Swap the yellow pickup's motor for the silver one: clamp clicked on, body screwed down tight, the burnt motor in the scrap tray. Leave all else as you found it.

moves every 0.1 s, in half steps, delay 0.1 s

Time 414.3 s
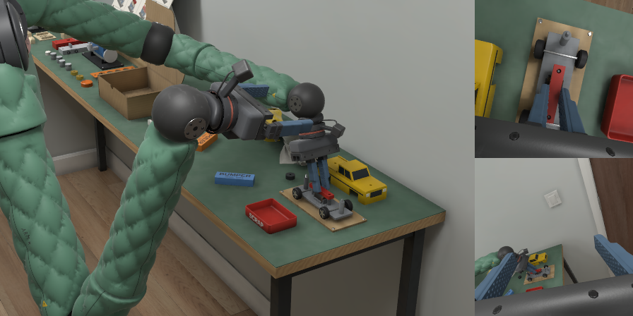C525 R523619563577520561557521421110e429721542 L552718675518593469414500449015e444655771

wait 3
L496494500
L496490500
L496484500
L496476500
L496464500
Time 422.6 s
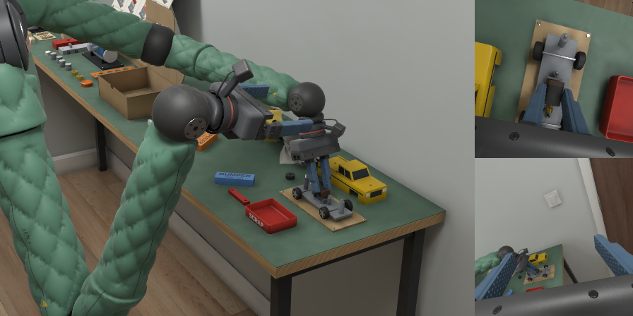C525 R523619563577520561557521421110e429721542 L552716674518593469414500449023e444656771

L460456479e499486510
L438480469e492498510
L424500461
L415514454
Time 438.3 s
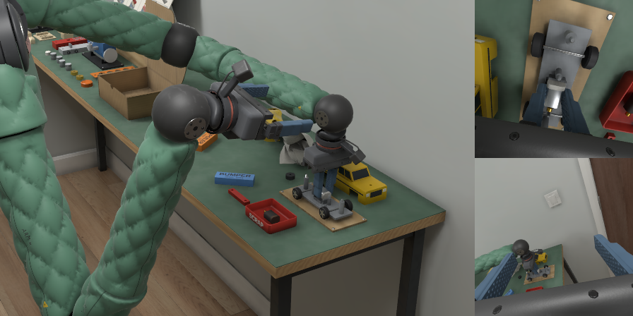C525 R523619563577520561557521421110e429721542 L553720674495599509414500449023e461650752

L497506502489500493500
L497502502493500495500
L497502502496500498500
L498502501
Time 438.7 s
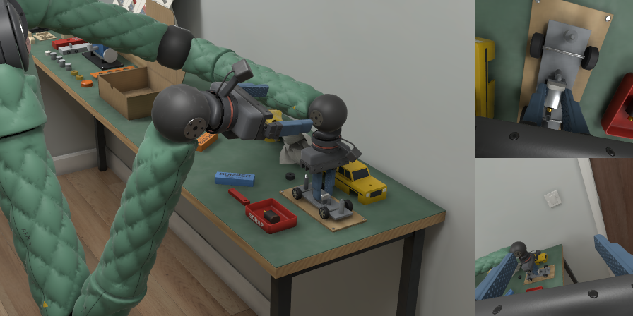C525 R523619563577520561557521421110e429721542 L553722674499600502414500449023e457653755

hold
hold
L497498502500500500511
hold
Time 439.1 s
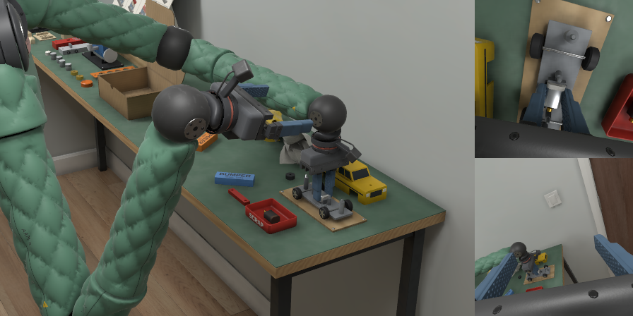C525 R523619563577520561557521421110e429721542 L553722674500600501414500449023e457653755

hold
hold
L498496501
L498488501
L497478502
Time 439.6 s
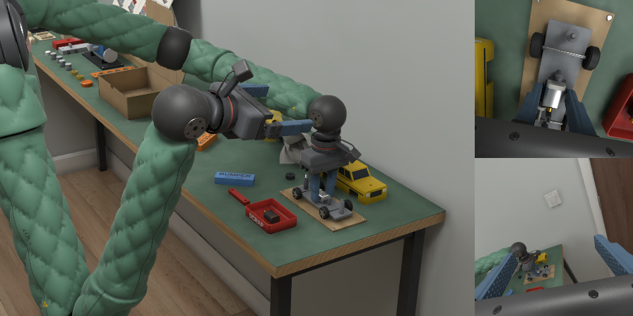C525 R523619563577520561557521421110e429721542 L553723674500600501414500449034e457653755

L492462502499500498500
L486448504497500499500
L467442507494500497500
L445450513491500496500
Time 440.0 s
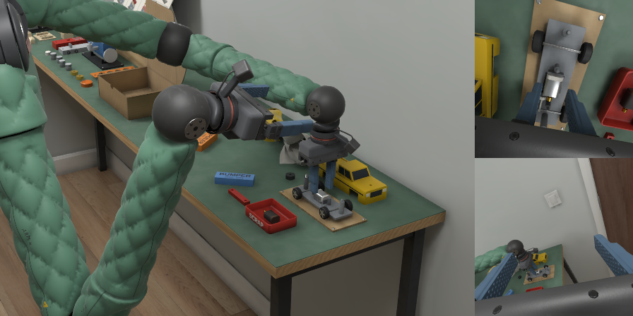C525 R523619563577520561557521421110e429721542 L552716675500600500414500449034e457651758

L423470519489500493500
L411490522486500492496
L400508526483500491500
L392520526483500491500
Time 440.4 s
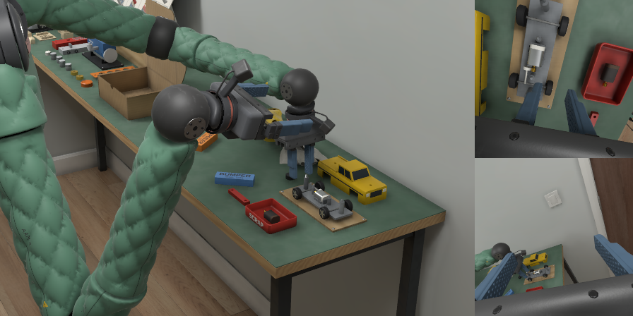C525 R523619563577520561557521421110e429721542 L537709678505600492414501449033e445652772

L394524525483500491500
L402524522484500493500
L411522522484500493500
L420520521487500494500
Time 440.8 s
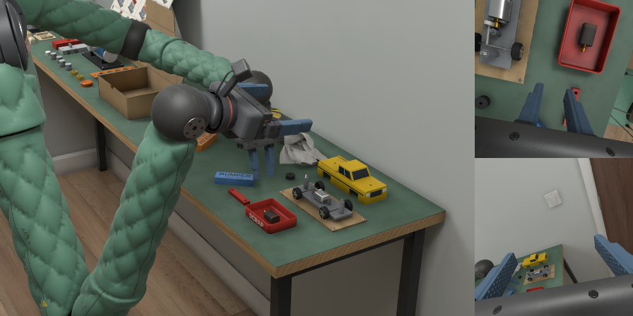C525 R523619563577520561557521421110e429721542 L515714683512597481414501449030e425658787

L440516516491500496500
L461510509494500497500
L481502504
hold
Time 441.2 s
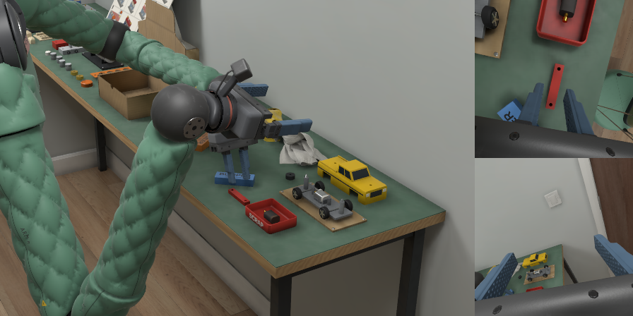C525 R523619563577520561557521421110e429721542 L502717686516595474414500449030e410660795

hold
hold
hold
hold
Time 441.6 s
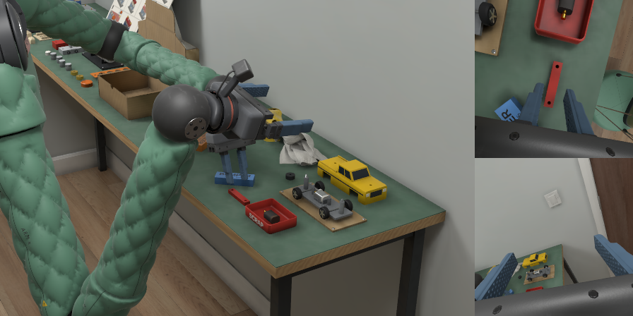C525 R523619563577520561557521421110e429721542 L502718686516595473414500449030e409660795

L497498499
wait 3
L499510498
L501520497
L501528497
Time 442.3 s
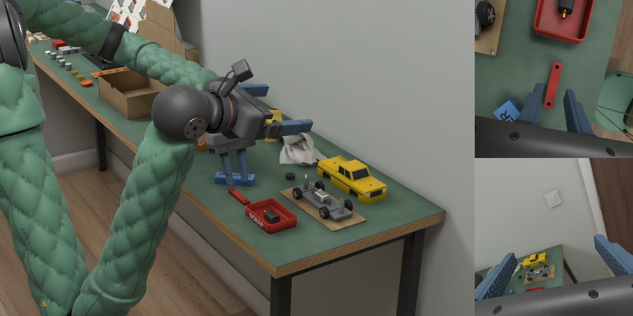C525 R523619563577520561557521421110e429721542 L502720686516595473414500449030e409661795

L502530496
L500526496
L500520496
L499514498
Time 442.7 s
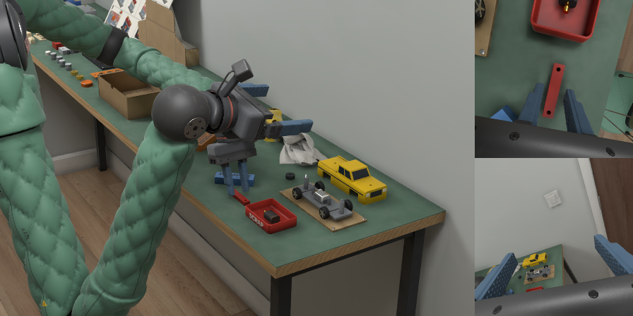C525 R523619563577520561557521421110e429721542 L502726685516595473414500449030e409664793

L499508498
L498502501
L498500501
L498498501500500500470
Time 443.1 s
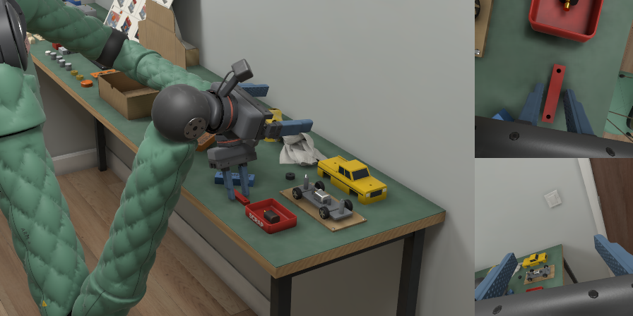C525 R523619563577520561557521421110e429721542 L503728685516595473414500449030e409665792

hold
hold
hold
hold
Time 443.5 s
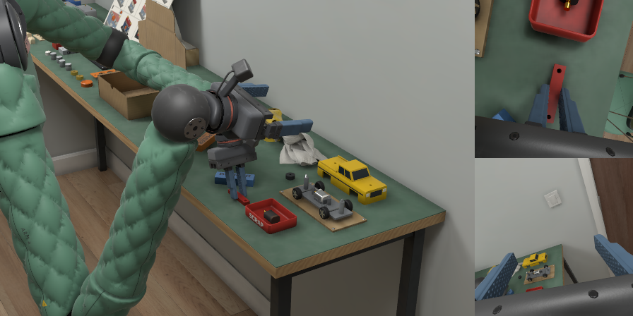C525 R523619563577520561557521421110e429721542 L503728685516595473414500449015e409665792

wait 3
L498490501
L500482500
L508468498
L519458496
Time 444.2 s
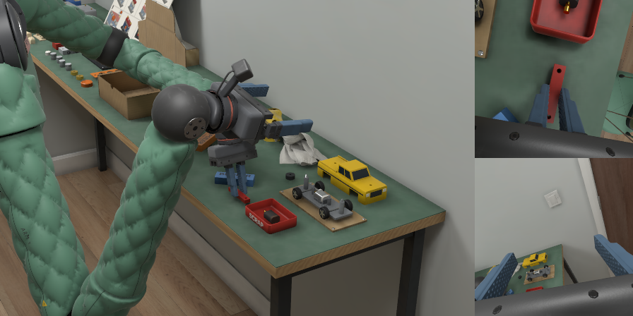C525 R523619563577520561557521421110e429721542 L503726685516595473414500449015e410664793

L539450491
L559450486
L578454482
L588462481
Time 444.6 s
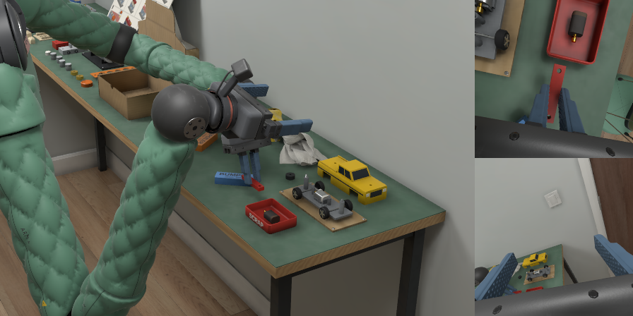C525 R523619563577520561557521421110e429721542 L513716682516595473414500449015e417661790

L591468482
L593470481499500498500
L590472480
L591472482
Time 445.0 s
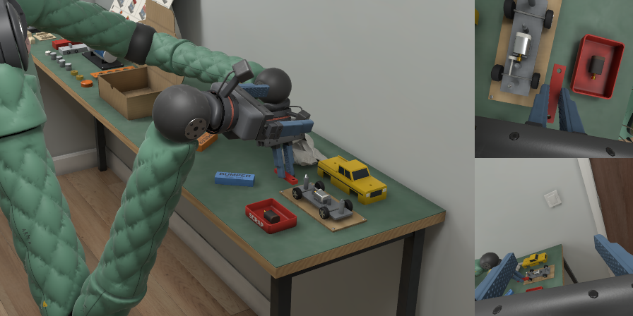C525 R523619563577520561557521421110e429721542 L534710678516595473414500449015e431659781

L580486486
L565502488
L542516492
L523522496
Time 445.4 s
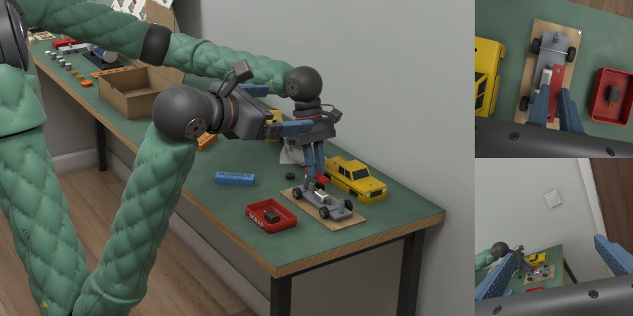C525 R523619563577520561557521421110e429721542 L550709675516595473414500449015e443656772

L507520500
L501514502
L498506501
hold
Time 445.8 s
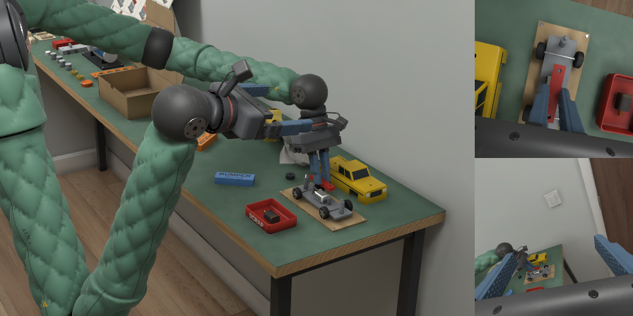C525 R523619563577520561557521421110e429721542 L553713675516595473414500449015e444658769

hold
hold
L497500502
L497506502501500502500
L497512502503500501500
